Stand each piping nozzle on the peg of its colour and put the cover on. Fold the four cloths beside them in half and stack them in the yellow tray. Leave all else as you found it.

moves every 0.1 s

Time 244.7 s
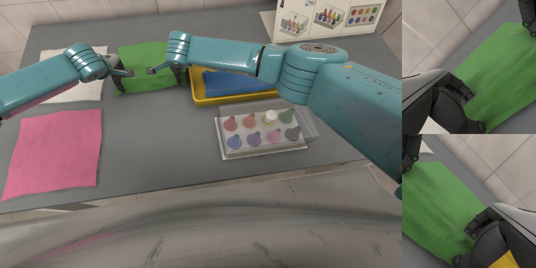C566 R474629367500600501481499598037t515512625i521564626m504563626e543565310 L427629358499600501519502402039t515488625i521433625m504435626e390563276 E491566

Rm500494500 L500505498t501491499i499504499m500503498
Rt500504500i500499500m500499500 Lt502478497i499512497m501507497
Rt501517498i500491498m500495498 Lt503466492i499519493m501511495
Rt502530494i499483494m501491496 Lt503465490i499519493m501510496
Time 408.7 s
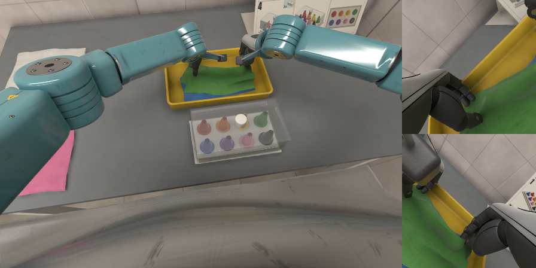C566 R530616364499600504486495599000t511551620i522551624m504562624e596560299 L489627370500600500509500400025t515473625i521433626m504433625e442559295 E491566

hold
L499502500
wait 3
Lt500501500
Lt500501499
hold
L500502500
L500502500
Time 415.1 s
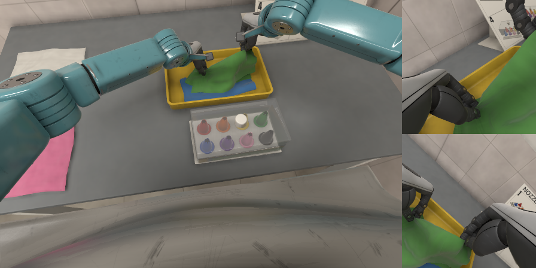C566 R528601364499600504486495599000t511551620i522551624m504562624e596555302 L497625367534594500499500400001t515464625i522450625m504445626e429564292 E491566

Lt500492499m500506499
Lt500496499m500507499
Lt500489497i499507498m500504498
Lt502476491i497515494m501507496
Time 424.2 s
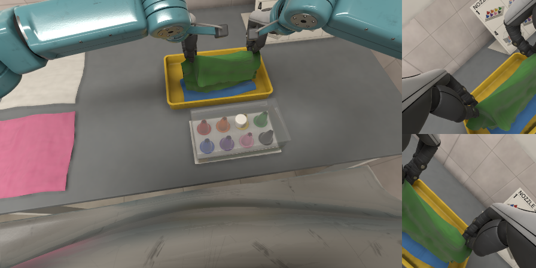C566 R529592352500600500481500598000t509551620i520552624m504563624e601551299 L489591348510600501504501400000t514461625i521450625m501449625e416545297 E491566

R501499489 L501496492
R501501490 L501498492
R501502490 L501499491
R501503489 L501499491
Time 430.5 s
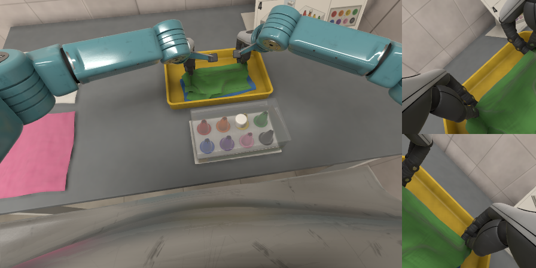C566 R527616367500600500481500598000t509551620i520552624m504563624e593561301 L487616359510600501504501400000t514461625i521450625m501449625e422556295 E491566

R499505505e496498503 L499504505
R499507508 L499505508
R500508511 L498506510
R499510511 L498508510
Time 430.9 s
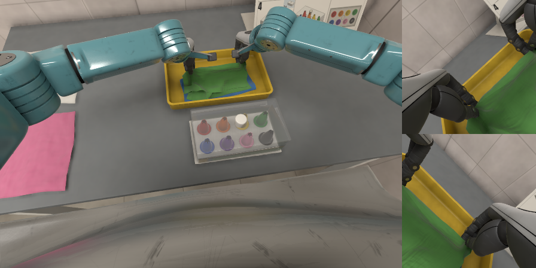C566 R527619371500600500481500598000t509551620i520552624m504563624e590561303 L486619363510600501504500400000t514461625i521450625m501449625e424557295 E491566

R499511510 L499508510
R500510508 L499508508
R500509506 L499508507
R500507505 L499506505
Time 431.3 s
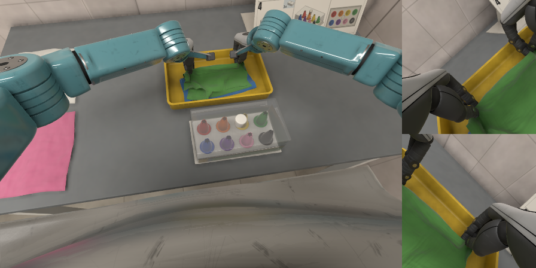C566 R527623374500600500481500598000t509551620i520552624m504563624e587563303 L486622366510600501504500400000t514461625i521450625m501449625e427559295 E491566

R500505504 L500504503
L500502502
R500502500
hold
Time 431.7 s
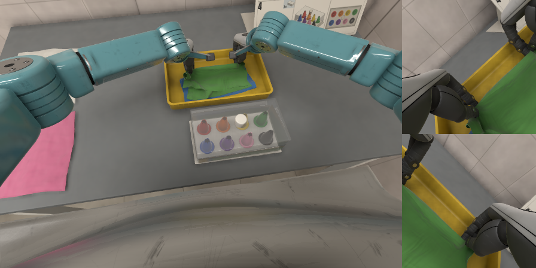C566 R527625375500600500481500598000t509551620i520552624m504564625e586563304 L486623367510600501504501400000t514461625i521450625m501449625e428559295 E491566

hold
hold
Rt509517492i500485493m501490497 Lt505466484i497522489m504510495
Rt508502498i501496497m501496498 Lt503482492i499508496m503501497
R500500500t507482504i501511501m500503500 Lt502504498i500489500m501488499
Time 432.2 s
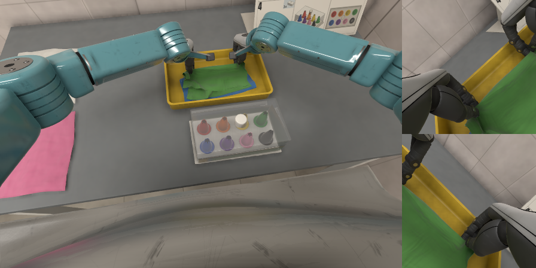C566 R527625375500600500481500598000t509551620i520552624m504564625e586563304 L486623367510600501504501400000t514461625i522450625m504448626e428559295 E491566

Rt506472505i501519502m500506500 Lt501516499i500480501m500482500
Rt507469506i500522503m500507501 Lt501518499i499478500m500482500
Ri500513501 Lt500515500m500489500
Rt501493500i500504500m500502500 Lt500506500i500495499m500496500
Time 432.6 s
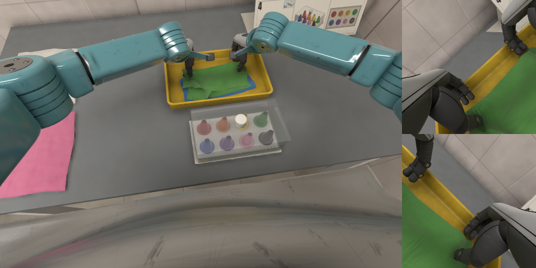C566 R527625375500600500481500598036t516521625i521572626m504571626e586563304 L486623367510600501504501400034t515478624i521428626m504428625e428559295 E491566

Rt499500500i500499500 Lt500501501
Rt499502500 Lm500501501
Li500501500m500501500
Lt500499500
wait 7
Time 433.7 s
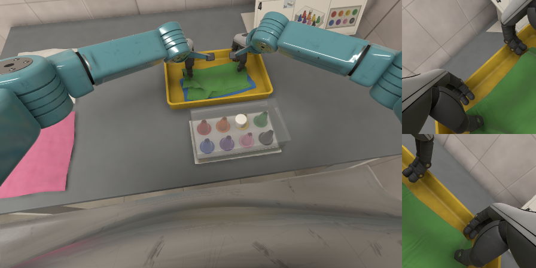C566 R527625375500600500481500598034t515522625i521571626m504571625e586563304 L486623367510600501504501400033t515477625i521429625m504429625e428559295 E491566

R500498500 L500493499499503502500
R500495500 L500486498499507503500
R501491500 L501484496500512503500
R501490500 L501487494500515503500
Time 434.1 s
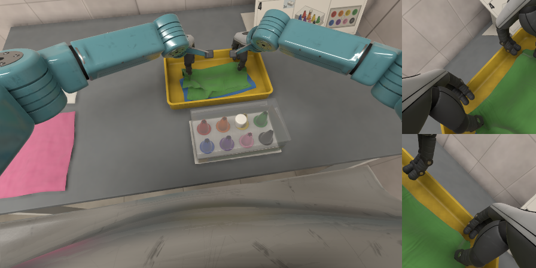C566 R527623375500600500481500598034t515522625i521571626m504571625e587562304 L486619366507600500494500400033t515477625i521429625m504429625e426556295 E491566

R500489500500499499500 L500492494500517503500e488490502
R500489500 L501496495500517502500
R501489500 L500498495501517501500
R502489500 L501498494501517501500
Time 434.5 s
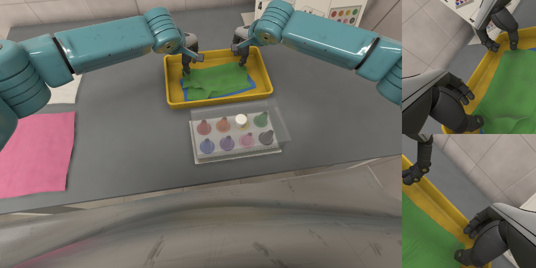C566 R527618375500600500480500598034t515522625i521571626m504571625e588560304 L486616364503600499470500405033t515477625i521429625m504429625e421553296 E491566

R501489499 L500498494500517501500
R501489499 L501499494500517501500
R502490498 L501500495500518501500
R503490497 L500500494501518501500
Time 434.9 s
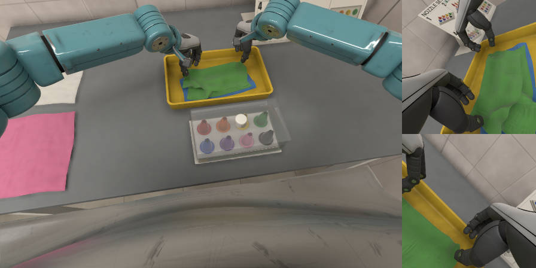C566 R528614374500600500480500598034t515522625i521571626m504571625e590559304 L486616361501600499446500416033t515477625i521429625m504429625e418552295 E491566

R504490497 L500500494501517501500
R503490496 L501501494500517501500
R503491496 L501502494500517501500
R504491497 L500502494500518500500
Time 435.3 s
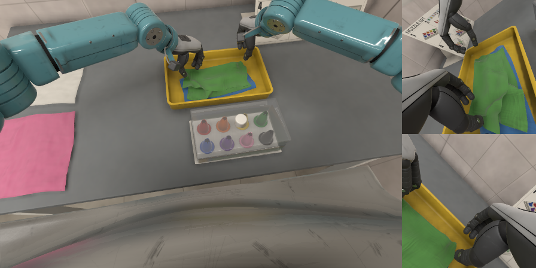C566 R529609373500600500480500598034t515522625i521571626m504571625e592557304 L487616359500600500427500432033t515477625i521429625m504429625e417552295 E491566

R504491497 L500502494500518500500
R503490496e506492499 L500502495500517500500
R503490496 L501502495500517500500
R504491496 L501503495500518500500
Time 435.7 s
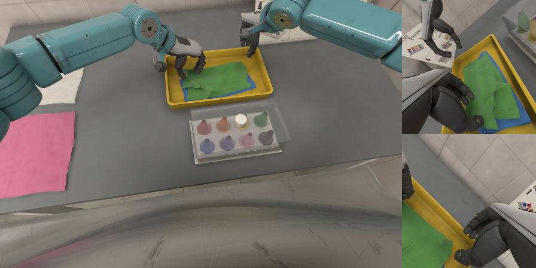C566 R531605371500600500481500598034t515522625i521571626m504571625e594554303 L487617356500600500412500453033t515477625i521429625m504429625e418555295 E491566

R504491496 L501504495500518500500
R504491496 L500505496500517501500
R503491497 L500509495500513501500
R503492497 L500513496500508500500
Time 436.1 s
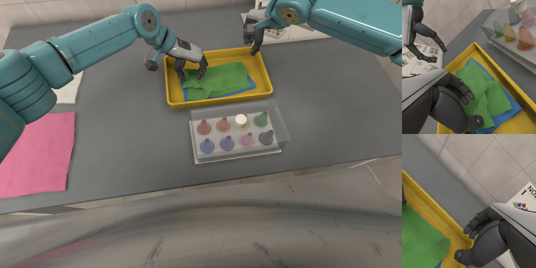C566 R532602370500600500481500598034t515522625i521571626m504571625e597553302 L487619355500600500404500473033t515477625i521429625m504429625e422557295 E491566

R502494498 L500513497500504500500
R501497499 L500511498500502500500
L500507500
hold
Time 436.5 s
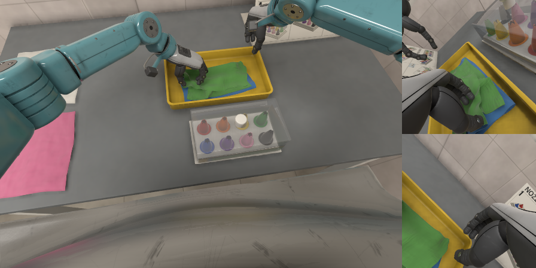C566 R533600369500600500480500598034t515522625i521571626m504571625e597552302 L487624353500600500402500479033t515477625i521429625m504429625e425560294 E491566

hold
hold
hold
hold
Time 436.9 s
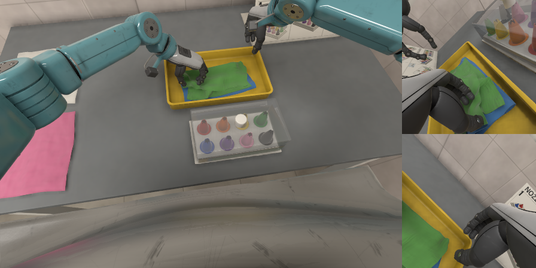C566 R533600369500600500480500598034t515522625i521571626m504571625e597552302 L487624354500600500402500479033t515477625i521429625m504429625e425560294 E491566

L500501499e499497501
L500502499e499497501
L500502498
L500501497
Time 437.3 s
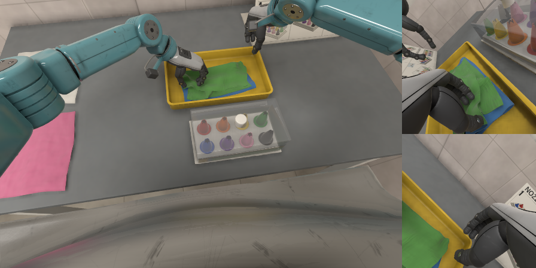C566 R533600369500600500480500598034t515522625i521571626m504571625e597552302 L487625353500600500402500479033t515477625i521429625m504429625e424559294 E491566

R500499500 L500500496
L500500496
L500500496
L501500496
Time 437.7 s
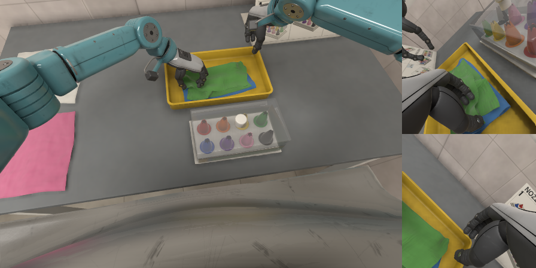C566 R533600369500600500480500598034t515522625i521571626m504571625e597552302 L487625351500600500402500479033t515477625i521429625m504429625e422559294 E491566

L500501496
L500501496
hold
L500500499
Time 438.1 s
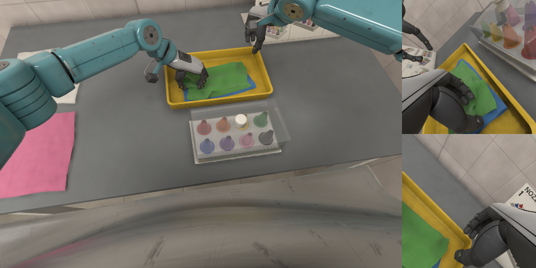C566 R533600369500600500480500598034t515522625i521571626m504571625e597552302 L487625350500600500402500479033t515477625i521429625m504429625e421560293 E491566

hold
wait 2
L500500500499500503500
L501500501499500505500
L501500501499500506500
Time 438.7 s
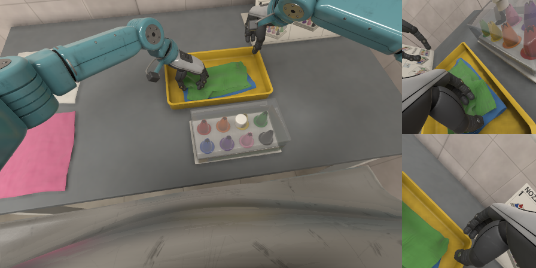C566 R533600369500600500480500598034t515522625i521571626m504571625e597552302 L487625350497600499402497479033t515477625i521429625m504429625e422559294 E491566

L501500501499500506500
L501501500499500506500
L501501501499500505500
hold
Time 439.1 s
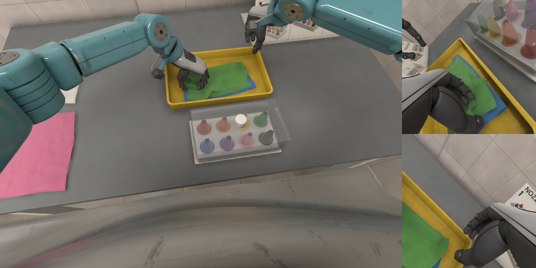C566 R533600369500600500480500598034t515522625i521571626m504571625e597552302 L487626350489599498403488479033t515477625i521429625m504429625e426557295 E491566

hold
hold
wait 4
L500500498
L500500497
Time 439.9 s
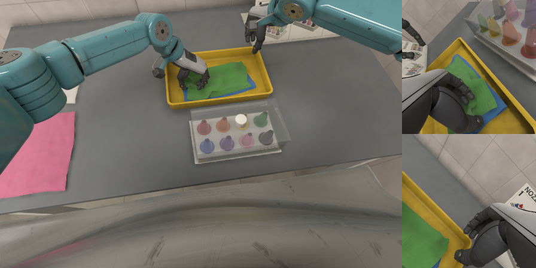C566 R533600369500600500480500598034t515522625i521571626m504571625e597552302 L487626350487599498403487479033t515477625i521429625m504429625e426556295 E491566

L500500496
L500500496
L500500496
L501500496
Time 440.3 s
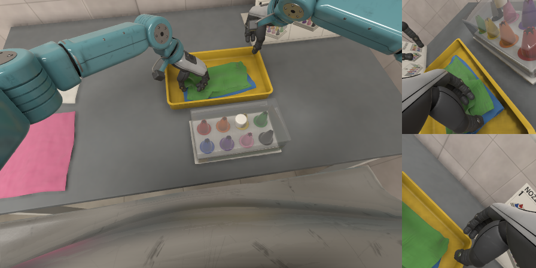C566 R533600369500600500480500598034t515522625i521571626m504571625e597552302 L487626348487599498403487479033t515477625i521429625m504429625e425557295 E491566

L501500496
L500500496
hold
hold
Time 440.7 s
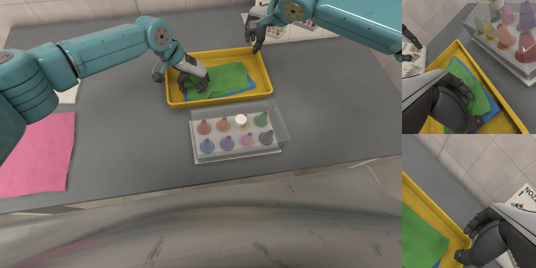C566 R533600369500600500480500598034t515522625i521571626m504571625e597552302 L487626347487599498403487479033t515477625i521429625m504429625e423557295 E491566

hold
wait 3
L500497500500500499500
L500494501500500498500
L499492504501500496500
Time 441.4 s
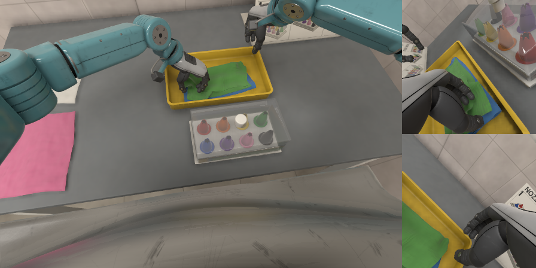C566 R533600369500600500480500598034t515522625i521571626m504571625e597552302 L487625347488599498403488479033t515477625i521429625m504429625e422556295 E491566

L499493507501500495500
L499496511501500495500
L499498513501500495500
L500501513501500496500
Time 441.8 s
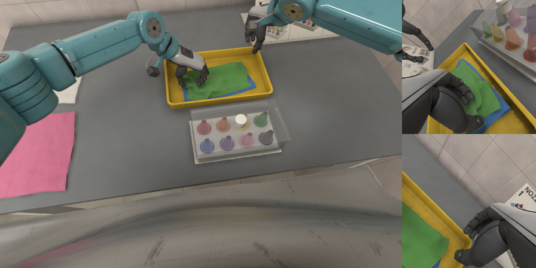C566 R533600369500600500480500598034t515522625i521571626m504571625e597552302 L487622351496600499402496479033t515477625i521429625m504429625e423557295 E491566

L500504511501500496500
L500508507
L499510503
L500508501
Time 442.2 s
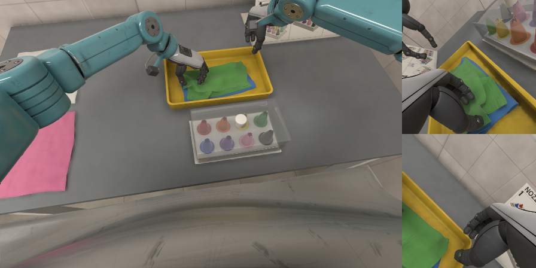C566 R533600369500600500480500598034t515522625i521571626m504571625e597552302 L487625355500600500402500479033t515477625i521429625m504429625e427559294 E491566

L500505500
L500503500
hold
hold
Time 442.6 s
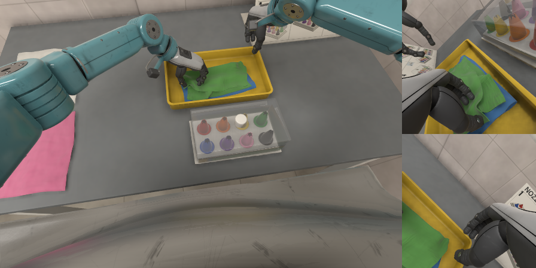C566 R533600369500600500480500598034t515522625i521571626m504571625e597552302 L487627355500600500402500479033t515477625i521429625m504429625e428560294 E491566

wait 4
L500501500
L500502500
hold
L500501500
L500501500
hold
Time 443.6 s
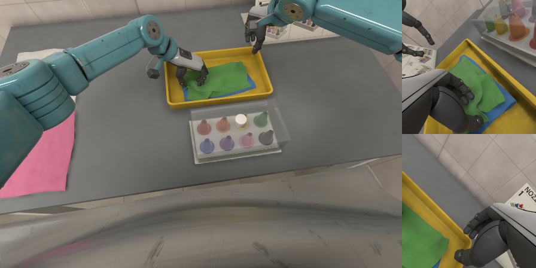C566 R533600369500600500480500598034t515522625i521571626m504571625e597552302 L487627355500600500402500479033t515477625i521429625m504429625e428560294 E491566

L500501500
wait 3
L500501499
L500501497
L500501496
L500500496
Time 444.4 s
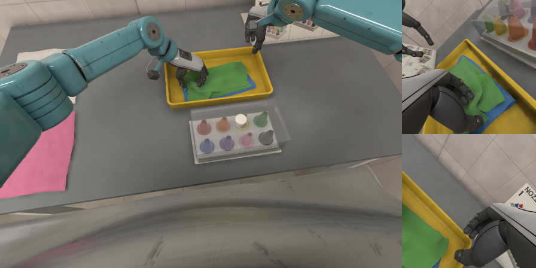C566 R533600369500600500480500598034t515522625i521571626m504571625e597552302 L487627354500600500402500479033t515477625i521429625m504429625e427561294 E491566

L500500497
L500500497
L500501497m501499501
L500501497
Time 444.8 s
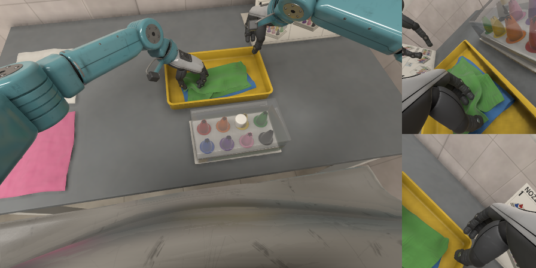C566 R533600369500600500480500598034t515522625i521571626m504571625e597552302 L487627352500600500402500479033t515477624i521429625m504429625e425561293 E491566

L500500498
Lt500501499
Lm500499500
hold
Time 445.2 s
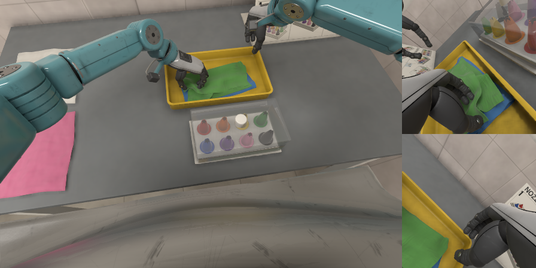C566 R533600369500600500480500598034t515522625i521571626m504571625e597552302 L487627352500600500402500479033t515477624i521429625m505429626e424561293 E491566

Lm499499500
Lt500501501m499500500
Lt501496500i500503500m500502500
Lt501491499i500506499m500504499
Lt501488498i500508499m500505499
Lt500493499i500505499
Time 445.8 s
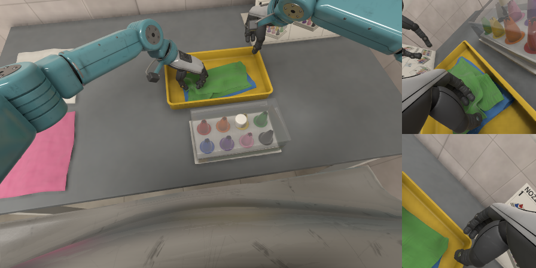C566 R533600369500600500480500598034t515522625i521571626m504571625e597552302 L487627352500600500402500479023t516471623i521434625m504432625e424561293 E491566

Lt500498500i500502500
Lm500502500
Lt500502501i500499501
L500500502t500502501
L500500503
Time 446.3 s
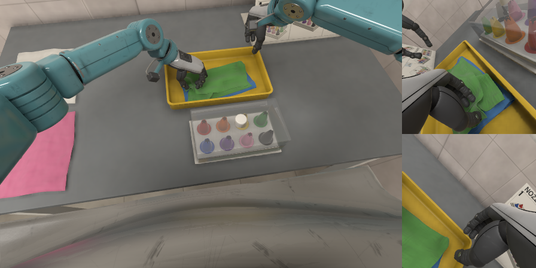C566 R533600369500600500480500598034t515522625i521571626m504571625e597552302 L487627352500600500402500479020t516470624i521435625m504435624e425561293 E491566

L499501504
L499501504m500501501
L500501504t499501500
L500501504
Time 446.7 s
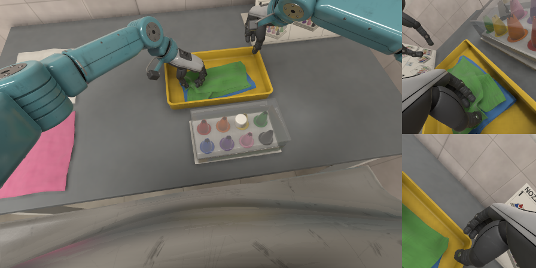C566 R533600369500600500480500598034t515522625i521571626m504571625e597552302 L487627354500600500402500479020t516471624i521435625m504436625e427561294 E491566

L499501505
L499501504
L499501503
hold
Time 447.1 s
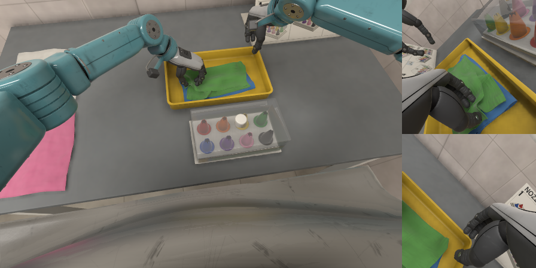C566 R533600369500600500480500598034t515522625i521571626m504571625e597552302 L487627355500600500402500479020t515471624i521435625m504436625e429561294 E491566

hold
L500501500
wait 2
L500499499500500499500
L500498499500500498500
L499498500500500498500
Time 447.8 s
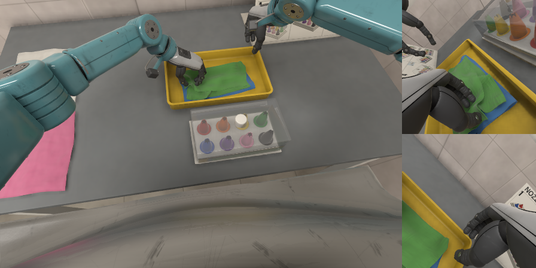C566 R533600369500600500480500598034t515522625i521571626m504571625e597552302 L487627355501600500402501479020t515471624i521435625m504436625e428561294 E491566

L500499500
hold
Lt500506501i500494500m500493500
hold
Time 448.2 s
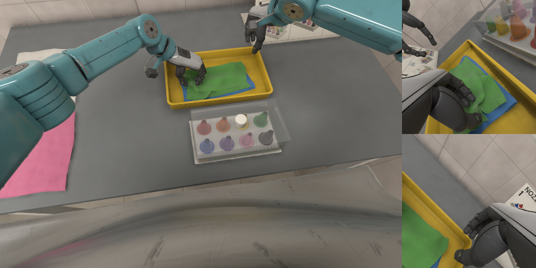C566 R533600369500600500480500598034t515522625i521571626m504571625e597552302 L487627355502600500402502479026t515474624i521433625m504433625e428561294 E491566

Lt500496500i500504500m500505500
Li500504500m500505500
Li500505500m500506500
Lt500495500i500505500m500506500
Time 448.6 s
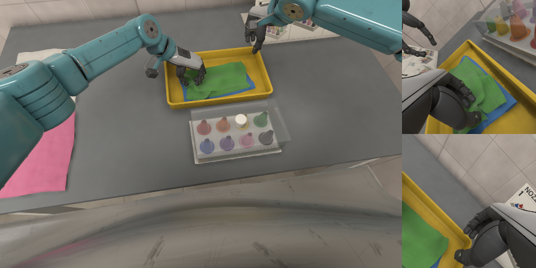C566 R533600369500600500480500598034t515522625i521571626m504571625e597552302 L487627355502600500402502479017t515469624i521436625m504437626e428561294 E491566

hold
Lt500497500i500505500m500506500
Lt500496500i500505500m500506500
Lt500496500i500505500m500506500
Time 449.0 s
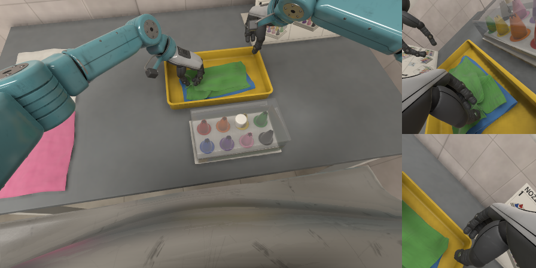C566 R533600369500600500480500598034t515522625i521571626m504571625e597552302 L487627355502600500402502479009t515466624i521441626m504443626e428561294 E491566

Lt500496500i500506500m500506499
Lt500495500i500506500m500507499
Lt500494500i500506500
Lt500493499i500507498m500506499
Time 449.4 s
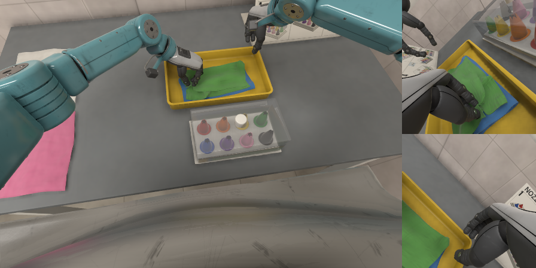C566 R533600369500600500480500598034t515522625i521571626m504571625e597552302 L487627355502600500402502479002t515465626i522447626m504449626e428561294 E491566

Li499506498m500504498
Lt502479493i498514495m501508496
Lt503468486i497520491m502512494
Lt504463482i497523489m502513493
